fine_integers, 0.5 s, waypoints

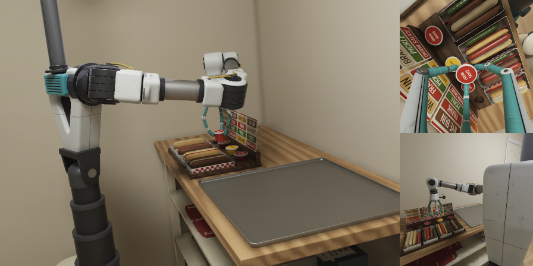R 559 -152 112, 0 -1 -100, -1 100 -1, 45, tips 0 -28 199, 25 14 199, -26 15 199. Base. Camera -625 -1296 504, 67 71 -23, 71 -70 -10
55885,-15179,11186,-228,31400,-174,4515,0,-2841,19898,2484,1415,19943,-2594,1494,19875,0,0,0

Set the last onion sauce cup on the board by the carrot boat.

65423,-4180,10710,-224,31425,-36,3007,0,-2288,19827,1691,1110,19736,-1786,1049,19672,-4,38,0
